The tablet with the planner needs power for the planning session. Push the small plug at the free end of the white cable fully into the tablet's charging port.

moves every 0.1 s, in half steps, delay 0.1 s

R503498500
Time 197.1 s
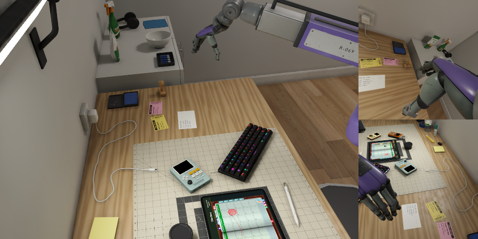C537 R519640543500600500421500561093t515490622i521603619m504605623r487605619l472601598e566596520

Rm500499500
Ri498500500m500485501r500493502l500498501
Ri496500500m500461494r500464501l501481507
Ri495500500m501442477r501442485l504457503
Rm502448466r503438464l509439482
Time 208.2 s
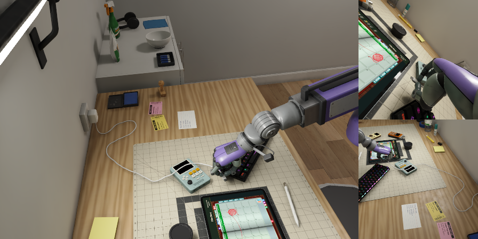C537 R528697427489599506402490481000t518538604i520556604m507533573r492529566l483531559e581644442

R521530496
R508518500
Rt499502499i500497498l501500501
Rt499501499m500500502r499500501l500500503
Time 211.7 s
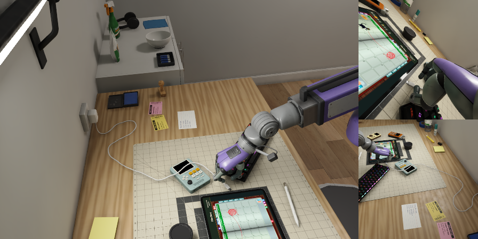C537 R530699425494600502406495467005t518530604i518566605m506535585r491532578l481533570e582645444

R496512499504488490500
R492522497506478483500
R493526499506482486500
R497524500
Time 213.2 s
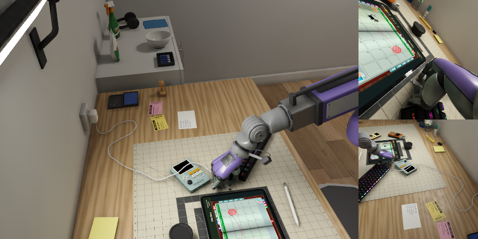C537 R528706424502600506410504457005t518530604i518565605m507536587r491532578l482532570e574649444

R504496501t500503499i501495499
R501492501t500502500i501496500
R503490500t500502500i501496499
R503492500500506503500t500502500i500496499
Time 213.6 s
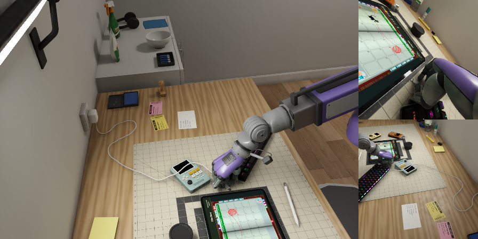C537 R529705425500600505410502457000t517535604i519559604m507536587r491532578l482532570e576649445

R508494500500518506500t500503500i500495499
R511498500500528508500t500504500
R513498502501532510500
R510498502503532511500t500503500
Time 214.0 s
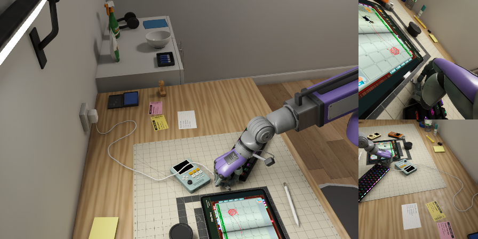C537 R530705424497600505405498469000t517539604i520554603m507536587r491532578l482532570e581649441

R510498502503532511500t500503500
R508498500500526508500
Rt500503499i500499499
R503498500501504501500t500503499
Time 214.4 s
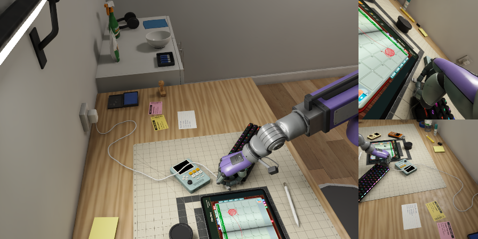C537 R531704425492599507401493487000t517541605i520554603m507536587r491532578l482532570e585650438

Rt500499499
Rt501500498i501497498m500499497r500499497l501500498
R500498503499498499500
R497494503496488496500t500498499i500501500
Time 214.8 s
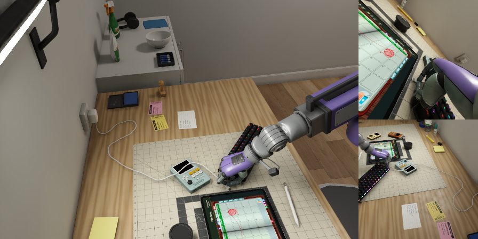C537 R531704424491599507401492488000t517541604i520553603m507536586r491531578l482532570e586650437

R493488501493476493500t500494502i499508502m500500501r500500499l500500501
R490486501496468490500t499493499i498512503m500501503r500500501
R489488503499466490500t500492500i498511502
R487492501502468490500t500494500r500500501l500500502
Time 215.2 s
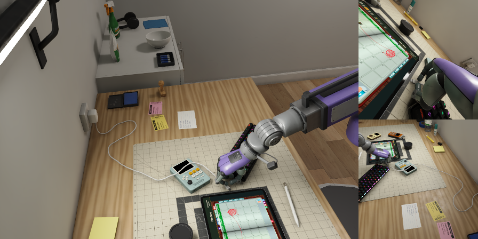C537 R530703424495600504403496475000t518536604i519559604m507535585r491531577l482532569e582648441

R490498501502470490500
R493504501501480493500
R497508503
R500512500
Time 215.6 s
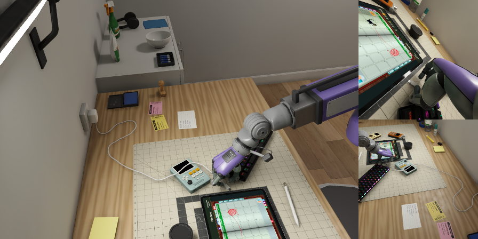C537 R528703425500600505410502457005t518530604i518565605m507536587r491531578l481532570e575646444

R501512501
R503512500
R501510501
hold
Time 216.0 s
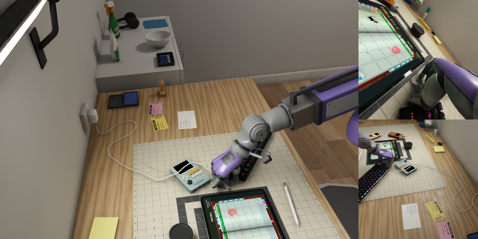C537 R528705424501600505410503457005t518531604i518565605m507536587r491531578l481532570e575649444

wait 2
Rt499503500i500497500
Rt499504500i500496500
hold
Rt500503500i500496500
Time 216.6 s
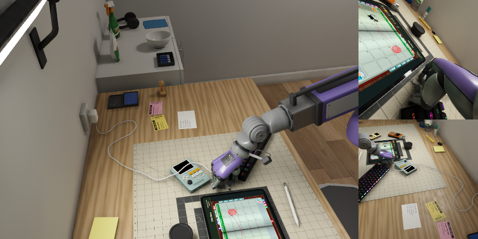C537 R528706424501600505410503457002t517532604i518563604m507536587r491531578l481532570e575649444

Ri501496499
Rt501502500i501496499
Rt501502500i501495499
Rt500503500
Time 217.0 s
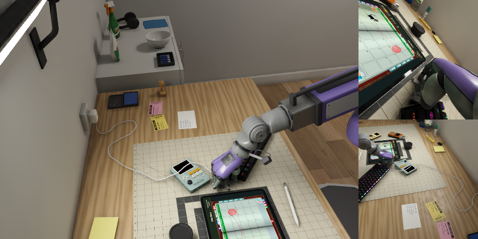C537 R528706425501600505410503457000t517536604i519559604m507536587r491531578l481532570e575649445

Rt500498500i500498500
Rt500501499i500499499m500500499r500500499l501500500
Rt500503498i500497498m500498496r500499496l502500497
Rl502499496
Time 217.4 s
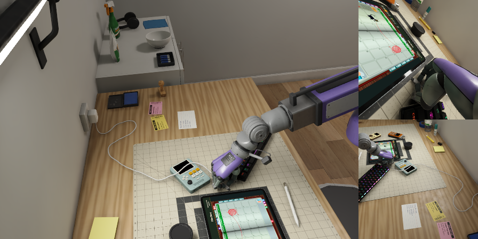C537 R528706425501600505410503457000t517535604i519556604m507536587r491531578l482532570e575649444

Rt501505498i501496498m500498496r500499496
Rm500498496r500499496l501499496
Rm500498496r500499496l501499496
Rm500499496r500499496
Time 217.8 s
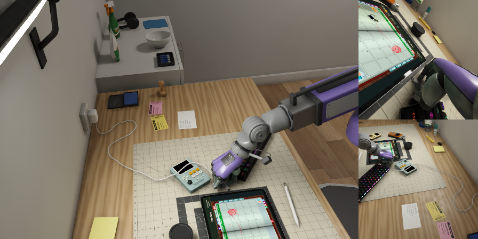C537 R528706425501600505410503457000t518537604i519556603m507534582r492530574l483531566e575649444

Rm500499496r500499496l501500497
Rm500499496r500499496
R503496500
R503494500500502500500m500500497r500500497l501501498
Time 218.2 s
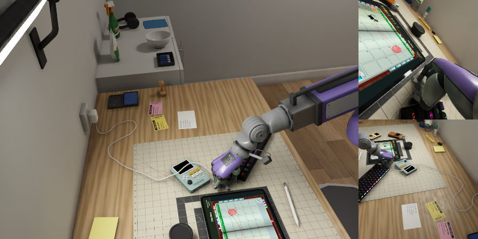C537 R528706425501600505410503457000t518537604i520556603m507532577r492529569l483530561e575649444

R506494500501512504500
R510494502500524508500
R514496500500532511500t500504497m500501498r500500497
R516496502500534511500
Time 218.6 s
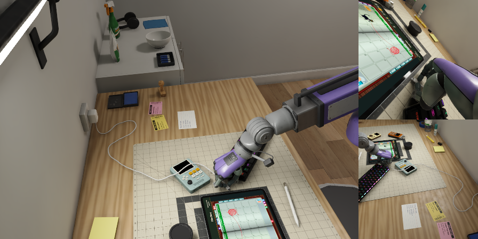C537 R529705424498600505406500466000t518537604i520556603m507532574r492529568l483531559e578649443

R514496500503532511500
R513496502503530511500
R508496500501520507500
Rt500502500i500497499r500501498l500500501
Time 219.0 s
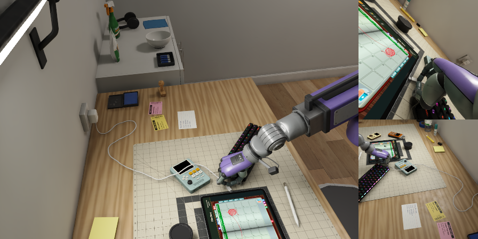C537 R532705425492599507401493487000t518540602i520553602m507533573r492529567l483531558e585650438

hold
Rt500503500
hold
Rt500503499i501497498r499500498
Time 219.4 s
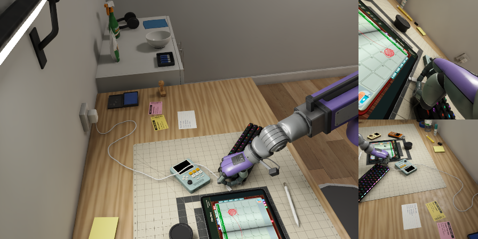C537 R532704424492599507401492489000t518541603i520552602m507533573r492529566l483531559e586650437

R500496500499492499500t500502499i500498499m500500501r499500500l500500502
R496490499494478494500t500497501i499504501m500501503r499500503
R494486497493468493500t500494499i498511502m499502511r500499507l500501508
R493486496496464493500t499492500i498512503m500501507r500502510l500501506
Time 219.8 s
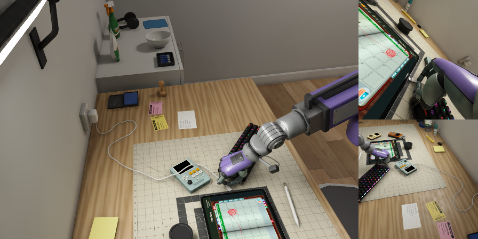C537 R531704424493600505402494480000t518540603i520554603m507533575r492529568l482531560e585649439

R494490494499462493500t500491502m500501505l500502509
R493496493501464493500m500501503l500501506
R497502494501472496500t500497501r499501502l500501505
R500506497500484497500i500501500m500501503l500500502
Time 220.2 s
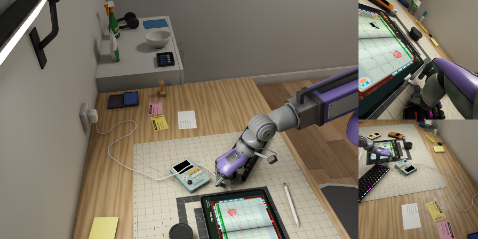C537 R530702422497600504410499457004t518531605i518565605m507535583r492531577l482532569e579647443

R501510501m500501503
R501512501
R501512501m500501502
R501510501
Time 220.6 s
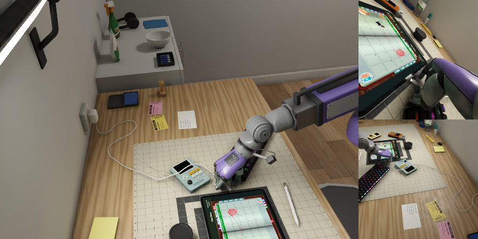C537 R530705422498600503412500453005t517531604i518566605m507536586r491532578l482532570e577648444

R501506501
R500502500
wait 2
R501500501
Rt500502500i500499500
Rt500505500i500495500
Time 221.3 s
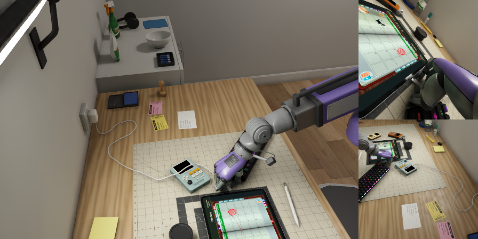C537 R530706422498600503412499453005t517531604i518565605m507536586r491532578l482532570e577650444

hold
hold
Rt500502500i501495499
Ri501495499
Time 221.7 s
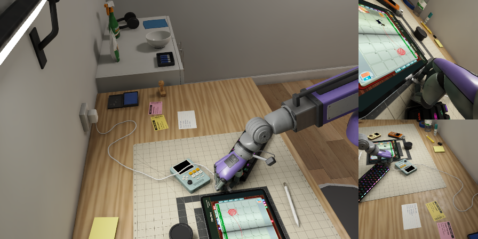C537 R530706422498600503412500453000t517535604i518561605m507536586r491532578l482532570e577650444

R501500501t500502500i501495499
Rt500497500i500498499
Rt500500499m500499499l501500500
Rt501503498i501497498m500498496r501499496l501499497
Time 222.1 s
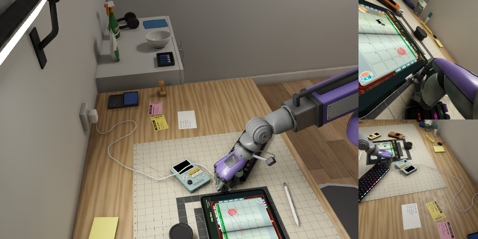C537 R530706422498600503412500453000t517535604i519557604m507536586r491532578l482532570e577650444

R501498501500502500500t501504498l502499496
R503498503500512500500t501504499i501496498m500498496r500499496
R504498504500522500500i500495498m500498496r500499496l502500496
R506498503500528500500m500498496r500499496l501499496
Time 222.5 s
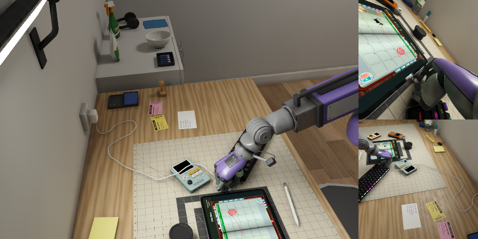C537 R530706422498600503410500457000t518537604i520556603m507534582r492531574l483531566e578650444

R506498503500530500500t500503498m500499496r500499496
R507498501500530500500m500499496r500499496l501500497
R507500501501530501500m500499496r500499496
R506500500501526501500
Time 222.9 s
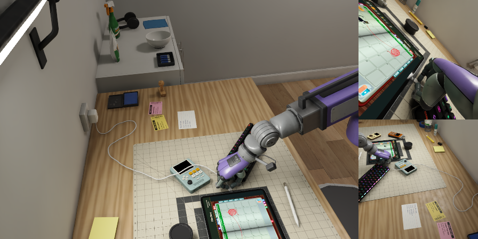C537 R531706423499600503403500477000t518537604i519556604m507533577r492529570l483530562e581650440

R504500499500522500500m500500497r500500496l500501498
R503500500500514500500
hold
Rm500500498r500500497
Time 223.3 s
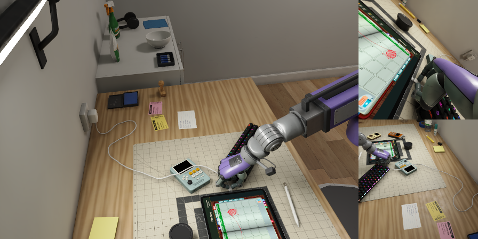C537 R532706423499600504401499490000t518537604i519556604m507532574r492529567l483531559e582650437

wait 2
R503498503503500506500
R504498501504500510500
R504498499503500511500
R503498497501500510500
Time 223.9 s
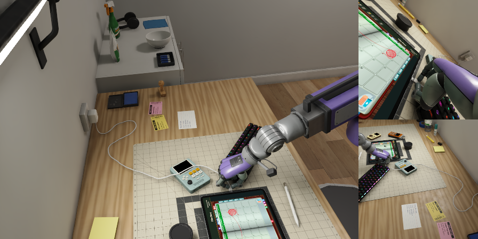C537 R532706423496600505401497490000t518537604i519556604m507532572r492529566l483531558e584650436

R501498499501500507500
R500498497
R501498496
R501498496
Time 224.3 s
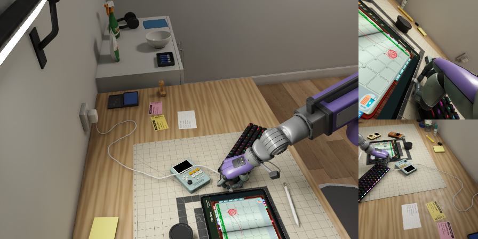C537 R532706422491599506401492490000t518537604i519556604m507532572r492529566l483531558e586651435

R503498494500496500500
R501498493500494500500
R501498493
R501498496500502500500
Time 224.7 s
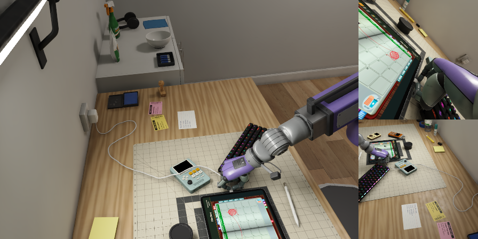C537 R532706421491599506401492487000t518537604i519556604m507532572r492529566l483531558e586651435

R503498497500508500500
R503498500500510500500
R501498504500504500500
R500498508500498500500
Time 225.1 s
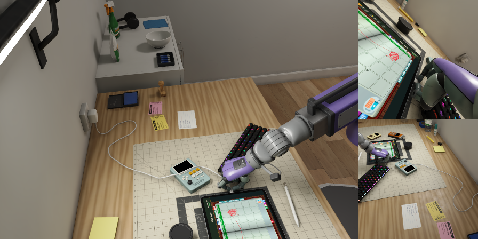C537 R532706420491599507401492491000t518537604i519556604m507532572r492529566l483531558e586651433

R500500508500496500500
hold
hold
R500500503t499502498i501497498
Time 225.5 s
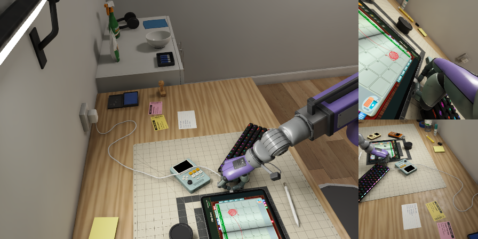C537 R532706421491599506401492489000t519537604i519556603m507532572r492529566l483531558e586651434

R501498501t499501499i500499499r500500499
R501488501t500499500i500501500r500500501
R501476501r499500500
R500458500497498497500t500498500i499502501m500500501r500500501l500500501
R499446501497498494500t500495501i499506501m500501503r500500503l499501504
R499428501499498493500t500494501i499507502m499502510r500501505l500500508
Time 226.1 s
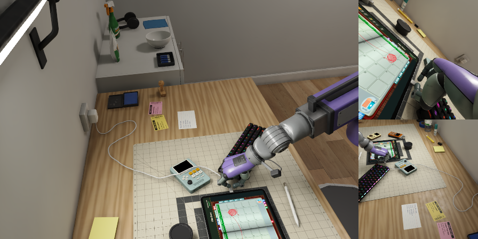C537 R532702421492599506401493489000t519536604i519557603m507532572r492529567l483531559e586648435

R500418503499498493500t499496500i499506501r499501506l500500505
R500426503497496491500t499499499m500502506r499502505l500500506
R500442503497496491500m500502504r499501503l500500504
R499468501m500501503r500501503l500500504
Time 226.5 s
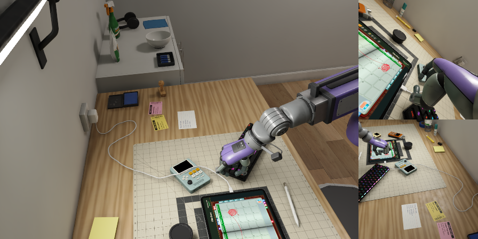C537 R532687421497600504401497488003t518531605i518564605m506534582r492530573l482531565e584635436

R500486500m500501503r500501503l500501504
Rm500501503l500501502
Rr500500501l500501502
hold
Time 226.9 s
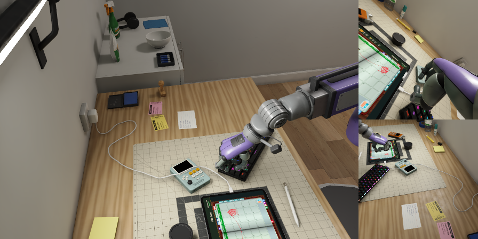C537 R532683421499600504401500487004t518531604i518564605m507536585r491532578l482532569e583631436

hold
hold
hold
hold
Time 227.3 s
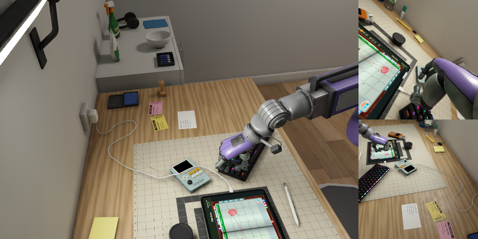C537 R532683421499600504401500487004t518531604i518564605m507536586r491531578l482532570e583631436

hold
hold
hold
hold
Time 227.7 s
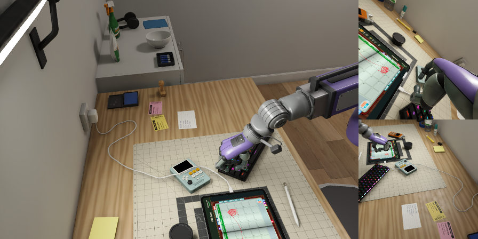C537 R532683421499600504401500487004t518531604i518564605m507536586r491531578l482532570e583631436

hold
hold
hold
hold
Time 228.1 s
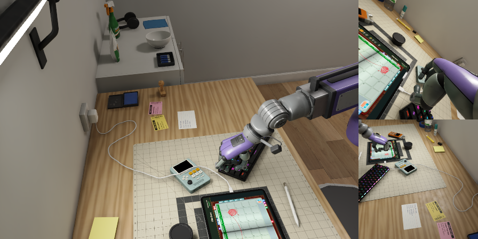C537 R532683421499600504401500487004t518531604i518564605m507536586r491531578l482532570e583631436

done
